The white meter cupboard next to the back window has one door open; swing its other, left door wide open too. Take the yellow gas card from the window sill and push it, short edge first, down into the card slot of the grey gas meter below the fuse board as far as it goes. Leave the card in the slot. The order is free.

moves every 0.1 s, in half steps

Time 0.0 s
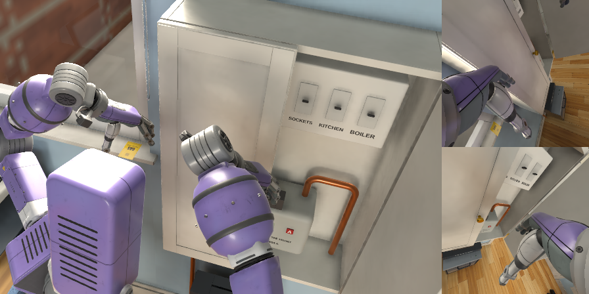C542 R523671395500600500587500549096t515488623i521606624m504606625r487607622e526657320 L455678439500600500413500450096t515512623i521394624m504394625r487393622e382681441

Lm500501500r500501500
L501502498495500493500t500494501i500506501m500506500r500506500
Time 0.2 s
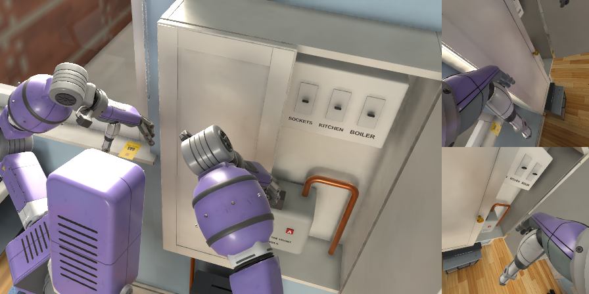C542 R523671395500600500587500549096t515488623i521606624m504606625r487607622e526657319 L455678439500600500413500450096t515512623i521395624m504394625r487394622e382681441

L501506498488500480500t500489501i500511501m500512500r500512500
L499512502477498464500t500488501i500512501m500512500r500512500
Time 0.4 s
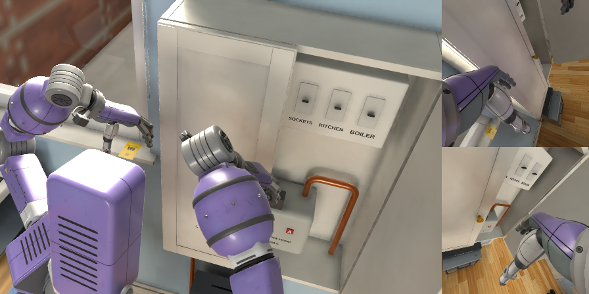C542 R523671395500600500587500549096t515488623i521606624m504606625r487607622e526657319 L455678438509599494414505450086t515504624i521404626m504403625r488402622e382685443

L494518508466496453500t500487500i500512500m500512500r500512500
L489524514459490445500t500488500i500511500m500512500r500512500
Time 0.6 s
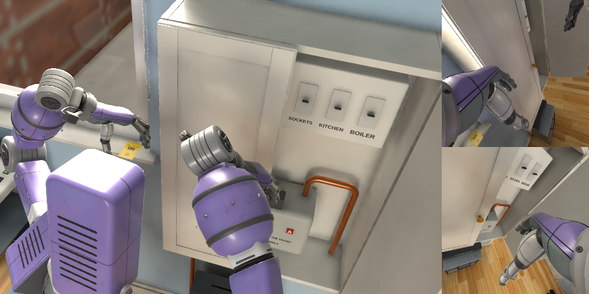C542 R523671395500600500587500550096t515488623i521606624m504606625r487607622e526657319 L455680439523596485415512448075t515498624i521409626m504408625r488408622e385699450

L484530520458484447500t500488500i500511500m500512500r500512500e609664565
L479534527457480451500t500488500i500511500m500512500r500512500e592646532
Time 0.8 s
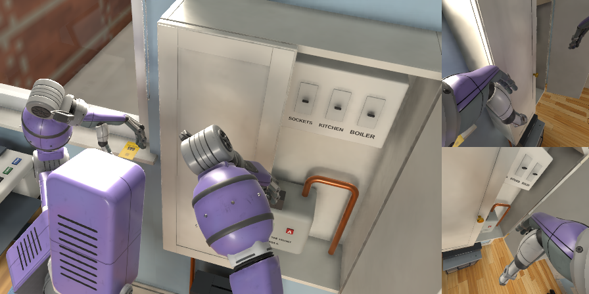C542 R523671395500600500587500550096t515488623i521606624m504606625r487607622e526657319 L454683441547583470424521439056t515489624i521418626m504418625r488418622e397716458

L470540535455474454500t500489500i500511500m500512500r500512500e552632498
L465548541452468457500t500490500i500512500m500512500r500512500e530626478
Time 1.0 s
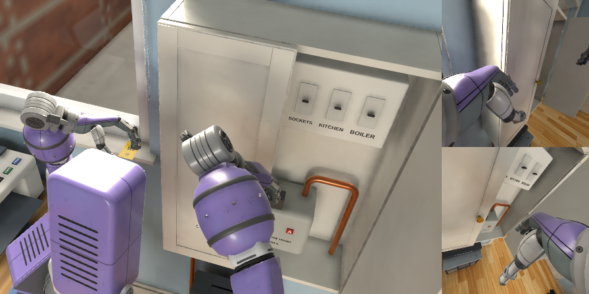C542 R523671395500600500587500549096t515488623i521606624m504606625r487607622e526657319 L452687444564567462434522428042t515482624i521425626m504426625r488425622e404731458

L467554545453464463500t500491500i500511500m500510500r500507500e511616463
L472558552452460467500t500492500i500506500m500505500r500505500e497608449
